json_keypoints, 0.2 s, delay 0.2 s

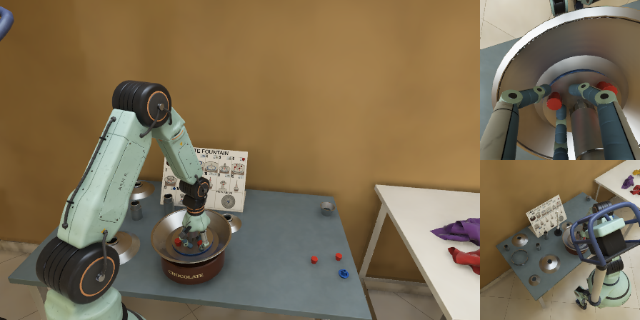R 345 -161 141, 0 -1 -100, 71 71 0, 34, tips 0 -24 146, 21 12 147, -21 15 147. Base. Camera -441 -356 913, 88 6 -47, 9 -100 4
{"arm": {"points": [344.5, -159.8, 261.1, 325.9, -179.7, 141.1, 364.0, -141.6, 141.0], "thumb": [0.0, -24.5, 146.1], "index": [21.1, 12.1, 146.6], "middle": [-21.3, 15.0, 147.1]}, "base": [0.0, 0.0, 0.000]}

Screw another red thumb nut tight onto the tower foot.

{"arm": {"points": [363.7, -178.3, 261.0, 345.0, -197.1, 141.1, 382.2, -159.7, 141.0], "index": [20.5, 12.2, 146.8], "middle": [-21.0, 10.8, 146.6]}, "base": [-0.1, -0.1, 0.000]}
